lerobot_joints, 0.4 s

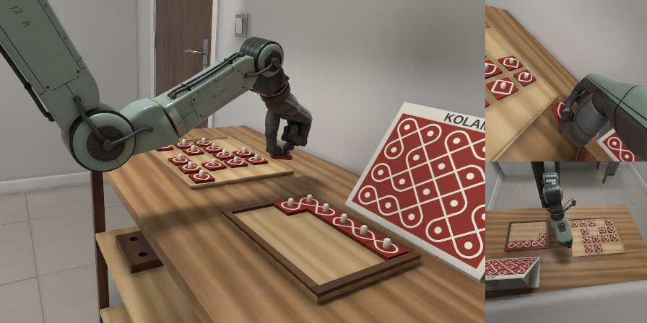R joints 10 21 99 7 -83 -10, 692 -59 77, 1 1 -100, 100 2 1, 0, tips 22 43 128, 25 69 130, 8 54 75, -13 52 68. Torso joints 583. Base. Camera 13 -619 340, 66 68 -31, 73 -68 7
{"j1.pos": 9.7, "j2.pos": 20.6, "j3.pos": 99.0, "j4.pos": 7.2, "j5.pos": -82.5, "j6.pos": -9.6, "grip.pos": 0, "thumb_x.pos": 22.3, "thumb_y.pos": 42.6, "thumb_z.pos": 128.0, "index_x.pos": 24.8, "index_y.pos": 68.7, "index_z.pos": 130.5, "middle_x.pos": 8.4, "middle_y.pos": 54.4, "middle_z.pos": 75.5, "ring_x.pos": -13.3, "ring_y.pos": 52.0, "ring_z.pos": 67.6, "t1.pos": 583.4, "forward.pos": 0.0, "left.pos": 0.0, "turn_left.pos": 0.0}

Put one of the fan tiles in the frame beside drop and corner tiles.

{"j1.pos": 12.5, "j2.pos": 16.5, "j3.pos": 106.0, "j4.pos": -2.1, "j5.pos": -85.6, "j6.pos": 3.2, "grip.pos": 0, "thumb_x.pos": 22.9, "thumb_y.pos": 46.8, "thumb_z.pos": 125.9, "index_x.pos": 25.4, "index_y.pos": 64.1, "index_z.pos": 128.4, "middle_x.pos": 8.4, "middle_y.pos": 54.5, "middle_z.pos": 75.4, "ring_x.pos": -13.3, "ring_y.pos": 52.0, "ring_z.pos": 67.6, "t1.pos": 583.4, "forward.pos": 0.0, "left.pos": 0.0, "turn_left.pos": 0.0}
